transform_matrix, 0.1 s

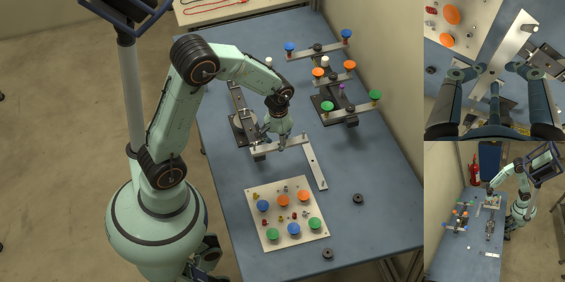R 363 90 163, 0 -1 -100, 0 100 -1, 40, tips 0 -24 148, 25 16 148, -25 16 148. Base. Camera 23 -990 1597, 7 62 -78, 97 -23 -9
matrix: -1.000 -0.001 0.005 0.363 -0.001 1.000 -0.011 0.090 -0.005 -0.011 -1.000 0.163; gripper: 0.040; thumb: 0.000 -0.024 0.148; index: 0.025 0.016 0.148; middle: -0.025 0.016 0.148
base: 0.000 0.000 0.000

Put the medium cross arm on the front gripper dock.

matrix: -1.000 -0.008 0.002 0.332 -0.008 1.000 -0.002 0.130 -0.002 -0.002 -1.000 0.163; gripper: 0.025; thumb: 0.000 0.001 0.136; index: 0.016 -0.002 0.142; middle: -0.017 -0.003 0.142
